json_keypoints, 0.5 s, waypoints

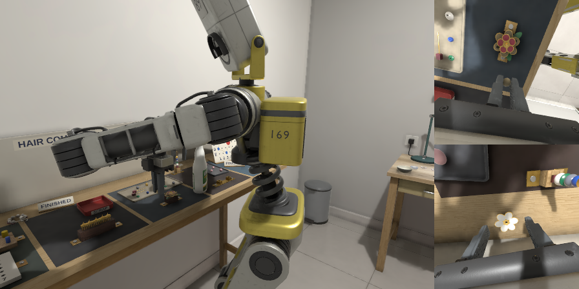R 468 -389 34, 9 -2 -100, 25 97 0, 67. L 318 43 72, 0 -1 -100, -93 37 0, 14. Base. Camera -125 729 417, 32 -92 -24, -94 -33 0
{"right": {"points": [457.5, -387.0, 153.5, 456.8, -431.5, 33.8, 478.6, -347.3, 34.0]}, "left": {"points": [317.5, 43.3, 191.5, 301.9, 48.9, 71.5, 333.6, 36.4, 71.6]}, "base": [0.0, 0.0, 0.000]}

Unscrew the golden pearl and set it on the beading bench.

{"right": {"points": [457.5, -387.1, 153.4, 456.8, -431.7, 33.8, 478.6, -347.4, 34.0]}, "left": {"points": [322.1, 74.4, 139.7, 313.1, 77.7, 19.6, 331.5, 70.1, 19.7]}, "base": [-0.3, -0.1, 0.000]}
